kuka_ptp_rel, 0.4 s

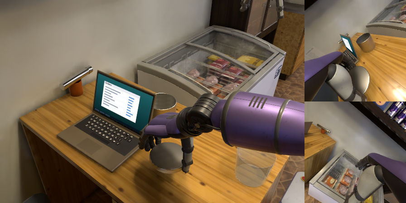R joints 85 9 -55 96 45 -114 64, 767 -1 1331, 0 0 -100, 100 0 0, 168, tips 26 -19 216, 37 182 218, 7 183 219, -22 184 213, -49 181 180. L joints -41 92 29 86 104 -39 -20, 684 866 1007, 2 1 -100, -98 17 -2, 139, tips 26 -1 218, 37 -166 220, 7 -167 219, -22 -161 213, -48 -163 188. Torso joints 576. Camera 245 1473 1765, 54 -62 -57, -76 -65 0

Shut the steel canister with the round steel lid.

R: PTP_REL {A1 0.00, A2 -0.02, A3 -0.02, A4 -0.06, A5 -0.01, A6 0.03, A7 -0.02}
L: PTP_REL {A1 5.32, A2 -1.87, A3 0.32, A4 10.50, A5 -9.29, A6 -4.58, A7 9.04}
L: GRIP(124.4)
